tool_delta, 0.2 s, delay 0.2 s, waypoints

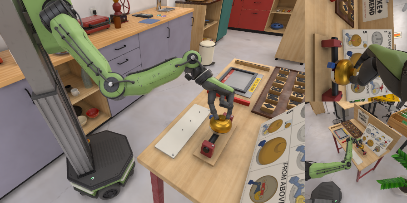R 224 429 456, -1 73 -68, 100 0 -1, 13, tips 15 26 124, 16 64 126, 7 45 63, -10 43 56. Base. Camera 1416, -3 61 79, 100 5 0

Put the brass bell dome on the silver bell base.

R500500500501500501507t500496500i500505500m500498507r500499505 B500500500
